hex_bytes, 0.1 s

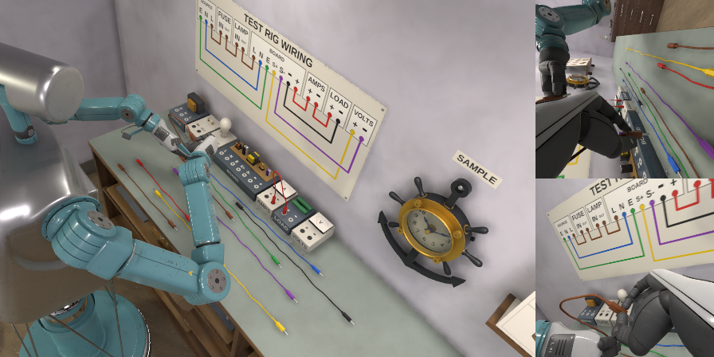R -111 893 950, -53 50 69, 77 -5 63, 1, tips 18 35 106, 19 56 108, 6 45 64. L -147 1010 1013, 53 79 31, -65 14 75, 0, tips 15 -38 124, 16 -59 125, 7 -45 63. Base. Camera 1136, 10 73 67, 99 -13 0

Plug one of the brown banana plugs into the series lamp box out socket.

77786181E7B780483DFFF80080080080080080080080080075186287D7C5809829FFF800800800800800800800800800800800800
